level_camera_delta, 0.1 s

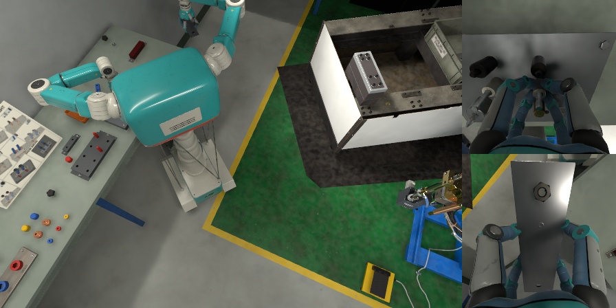R -256 1159 1308, 0 100 -1, -95 1 31, 53, tips 0 -35 122, 34 0 122, 0 32 122, -31 0 122. L -618 1246 909, 1 100 0, -35 1 94, 12, tips 0 13 122, 13 0 122, 0 -12 122, -13 0 122. Base. Camera 1298, -1 92 40, 100 1 0

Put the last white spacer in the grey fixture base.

R500499500500500500485t500505499i494497499m503498500r502497500 L500504500500500500488t500487493i485500492m500519488r514500492 B500500500
